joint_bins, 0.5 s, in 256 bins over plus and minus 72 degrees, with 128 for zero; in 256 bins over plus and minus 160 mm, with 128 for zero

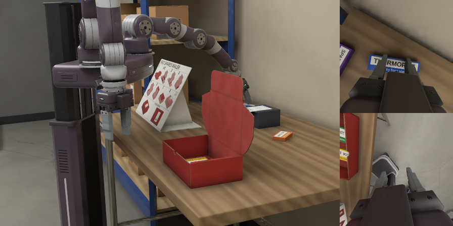R joints 55 16 41 114 0 9 -31, 216 -414 163, 0 0 -100, -42 -91 0, 55. L joints 55 94 3 33 -2 20 3, 429 727 33, 27 42 -87, 84 -55 0, 50. Torso joints 815. Base. Camera 717 -1515 494, -29 93 -23, 96 29 -3

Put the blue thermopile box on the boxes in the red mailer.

128 128 128 128 128 128 128 149 127 107 141 150 117 130 150 136 128 128 128 128
